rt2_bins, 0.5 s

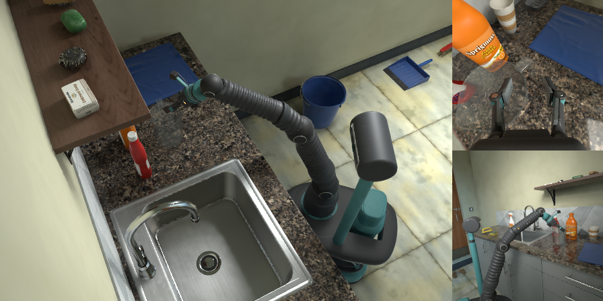R 695 109 1047, 75 -3 -67, -9 -100 -5, 58. Camera 130 1019 2213, 21 -54 -82, -95 -32 -3

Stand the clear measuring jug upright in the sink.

0 129 128 127 128 128 128 207
